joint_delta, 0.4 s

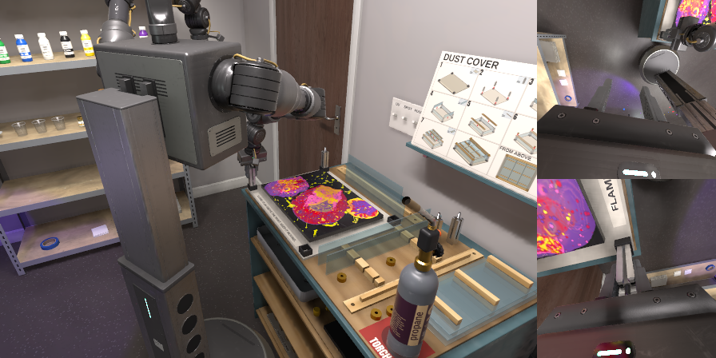R joints 70 -4 -105 82 -59 -24 112, 448 87 920, 13 22 -97, -86 51 0, 24. L joints 142 38 -130 119 -67 32 -54, 452 301 1304, 0 0 -100, -60 -80 0, 50. Torso joints 916. Base. Camera -528 -733 1588, 70 53 -48, 58 -81 -3

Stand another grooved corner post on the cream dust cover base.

R497499498496503499496514 B500500500
